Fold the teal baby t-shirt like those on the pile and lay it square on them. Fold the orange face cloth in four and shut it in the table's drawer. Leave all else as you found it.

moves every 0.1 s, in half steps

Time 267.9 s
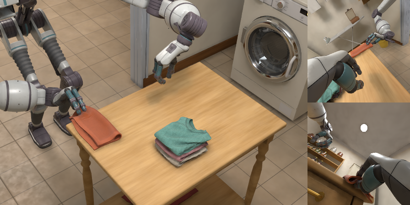C542 R433815588560516422510401487000t521543653i529564655m503561655e294797599 L520785609500600500579500561021t521462653i530421654m506421654e515765724

R505468491520502515500
R508466489522504517500
R508468489522504517500e496462485
R508470489524502518500
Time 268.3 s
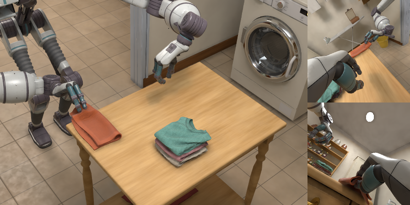C542 R435810586556535425521406472000t521543654i529564655m503560655e292791597 L519785609500600500579500561021t521462653i530421654m506421654e515765724

R510470487524502518500m504488493
R510472487524502518500
R510472485522502517500
R510472483522500517500e506462487
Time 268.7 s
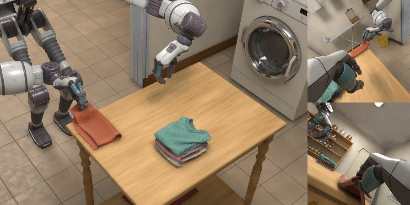C542 R436804583549554431531416457000t523543654i530563654m511561655e292784595 L519785609500600500579500561021t521462653i530421654m506421654e515765724

R513474482524500518500e510454483
R513476480524502518500
R513476480522502517500
R513478482522502517500
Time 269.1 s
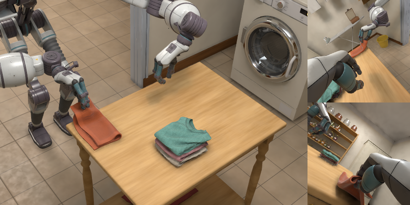C542 R439800580541570441541428443000t523543654i530563654m511561655e295776592 L520785609500600500579500561021t521462653i530421654m506421654e515765724

R513480480524502518500
R513482480524500518500
R513482480524500518500e518460488
R513484480524500518500e522460489
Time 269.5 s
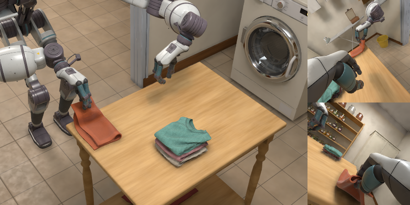C542 R441797576532583454548444432000t523542654i530562654m511561655e298769589 L519785609500600500579500561021t521462653i530421654m506421654e515765724

R513484480524500516500e523464491
R513486480524500516500e525468492
R513486480522502517500
R515488478522500517500
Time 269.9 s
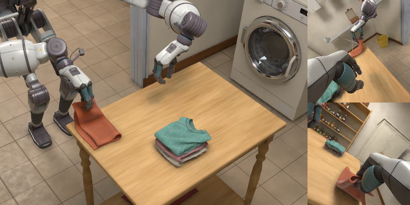C542 R443794572521593469554463424000t523542654i530562654m511561655e304762587 L519785609500600500579500561021t521462653i530421654m506421654e515765724

R515490478524500518500
R513490478524500516500
R513490478524502516500
R513490480520502515500e537474495
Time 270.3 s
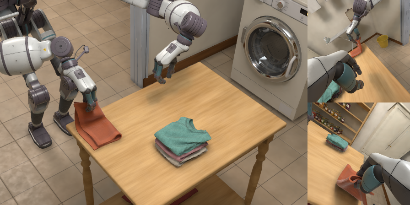C542 R446792568510599486557483419000t523542654i530562654m511561655e311758586 L519785609500600500579500561021t521462653i530421654m506421654e515765724

R512494484516500512500
R510496487513500510500
R505500491511500508500
R503498494
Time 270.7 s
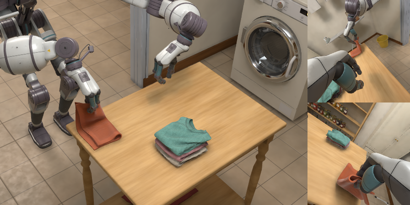C542 R448792566502600497558496418000t523542654i530562654m511561655e316754585 L520785609500600500579500561021t521462653i530421654m506421654e515765724

hold
hold
hold
hold
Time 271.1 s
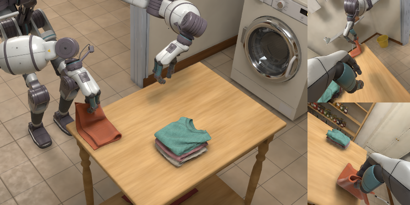C542 R448791566502600497558496418000t523542654i530562654m511561655e317754585 L519785609500600500579500561021t521462653i530421654m506421654e515765724

hold
hold
R503500496504500503500
R505500493507500505500
R508500489509500507500
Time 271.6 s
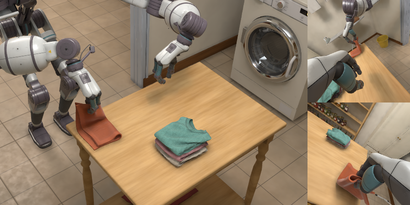C542 R448791565500600500558500418000t523542654i530562654m510561655e318754585 L519785609500600500579500561021t521462653i530421654m506421654e515765724

R508502487513500510500
R511502481516502512500
R513504478518502515500
R515506478520500515500i499476488
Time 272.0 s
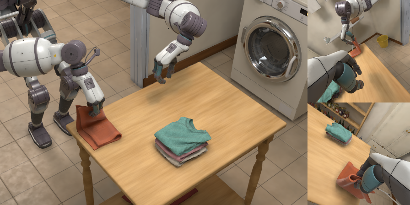C542 R450792562491599512557516419000t523542654i530562654m510560654e325753585 L519785609500600500579500561021t521462653i530421654m506421654e515765724

R515506478520500515500
R515508478520500515500
R513508478520502515500e552488505
R515510478520502515500
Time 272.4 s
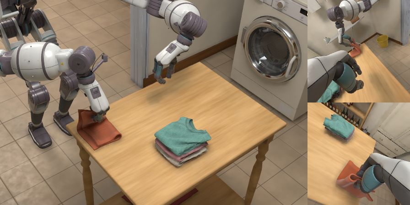C542 R453794558480594528554534423000t523542654i529561654m510560654e336752586 L519785609500600500579500561021t521462653i530421654m506421654e515765724

R516512476520500513500
R518518476520500515500
R516520476518500515500
R517524478518500515500
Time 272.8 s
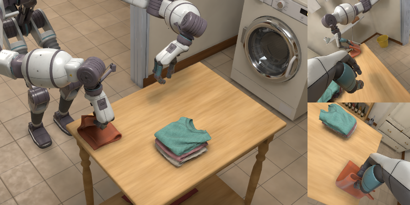C542 R456797553471586541550551429000t523542654i529561654m510560654e350751588 L520785609500600500579500561021t521462653i530421654m506421654e515765724

R515526478518500515500
R515528480518500515500
R513526480518500513500
R510526483516500512500
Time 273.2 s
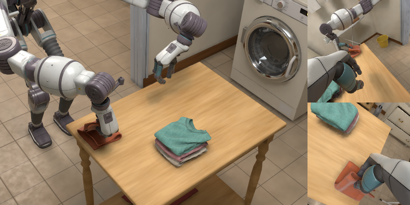C542 R459803550463576554544565438000t523541654i529561654m510560654e367752594 L520785609500600500579500561021t521462653i530421654m506421654e515765724

R508522487513500510500
R507516493507500507500
R503510494505500505500
R501506496
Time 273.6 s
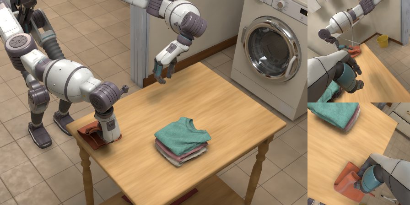C542 R460806548460571558541571442000t523541654i529561654m510560654e380752600 L520785609500600500579500561021t521462653i530421654m506421654e515765724

R500502498500500502500
hold
hold
hold
R506502501500498500500
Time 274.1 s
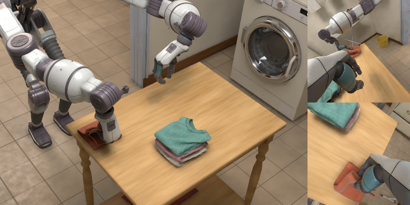C542 R460806548459571558540571442000t523541654i529561654m510560654e381752600 L519785609500600500579500561021t521462653i530421654m506421654e515765724

R512502502500496500500
R516502502
R514502502500496500500
R512502502500496500500
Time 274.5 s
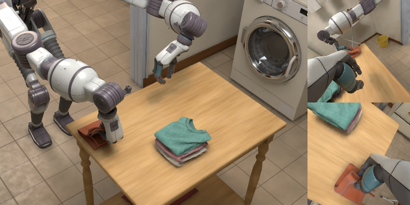C542 R462807548458571557542571443000t523541654i529561654m510560654e386751603 L520785609500600500579500561021t521462653i530421654m506421654e515765724

R512502502500496500500
R508500501
hold
hold
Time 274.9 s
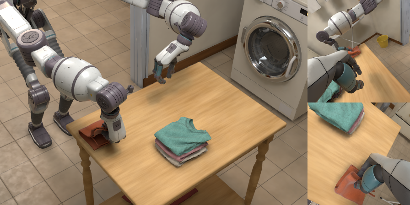C542 R464807549457571556543571444000t523541654i529561654m510560654e390750606 L520785609500600500579500561021t521462653i530421654m506421654e515765724

hold
hold
Rt503534486i499484492m496493495
R500500500t500515495i500503500m497505499
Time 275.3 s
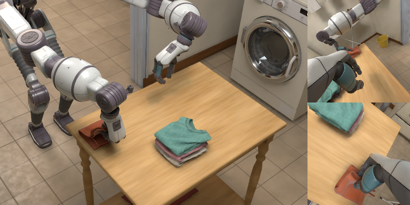C542 R464807548457571556543571444000t522542654i529562654m509560654e389751605 L519785609500600500579500561021t521462653i530421654m506421654e515765724

Rt499498499i500519502m498516501
R500498498t499493499i500520501m499516500
Rt499489500i500515499m499519501
Rt499493500i500505499m499510500
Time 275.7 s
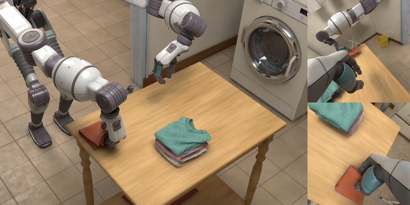C542 R464806548457571556543571444021t521538653i530581655m506577654e390750606 L519785609500600500579500561021t521462653i530421654m506421654e515765724

R500500500i500499500m500504501
Ri500498500m500499500
Rt500501500m500498500
R500498500
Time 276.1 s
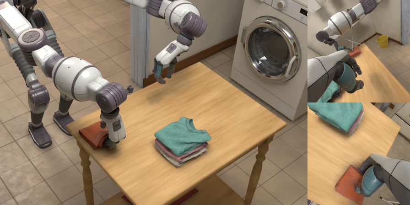C542 R464807548457571556543571444025t521535653i530580654m506581654e391750606 L519785609500600500579500561021t521462653i530421654m506421654e515765724

hold
hold
hold
R503500494498502500500
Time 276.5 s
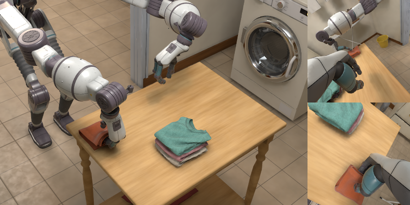C542 R464806548457571556543571444024t521536653i530580654m506581654e391750606 L519785609500600500579500561021t521462653i530421654m506421654e515765724

R505500491
R507498491
R507496495e551484542
Re525492524
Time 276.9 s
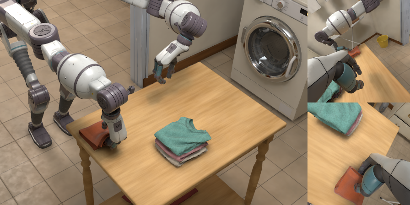C542 R465806547458571556543570443024t521536653i530580654m506581654e399748613 L520785609500600500579500561021t521462653i530421654m506421654e515765724

hold
hold
hold
hold
